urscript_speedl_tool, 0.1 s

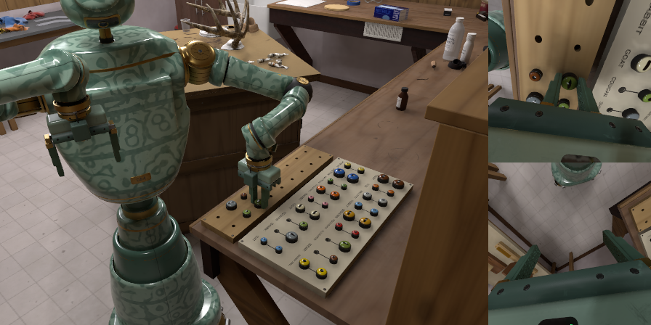R -355 462 733, 0 100 0, 89 0 45, 110. L 24 684 862, 0 100 0, 75 0 -66, 27. Base. Camera 699, -1 54 84, 100 3 0

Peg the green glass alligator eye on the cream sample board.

speedl(in_tool([0.000, 0.000, 0.000, 0.00, 0.00, 0.00]), a=5) # right
rq_move(0) # right
speedl(in_tool([-0.002, -0.003, -0.030, 0.00, 0.00, 0.00]), a=5) # left
rq_move(255) # left
set_base([0.000, 0.000, 0.00])
